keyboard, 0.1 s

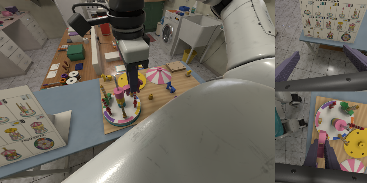R -18 241 216, 1 100 1, -31 0 95, 17. L -433 147 -200, -39 76 51, 80 0 61, 128. Base. Head -37 52. Camera 498, 0 78 62, 100 0 0

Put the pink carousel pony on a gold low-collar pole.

R> a14 f8 s9 x17
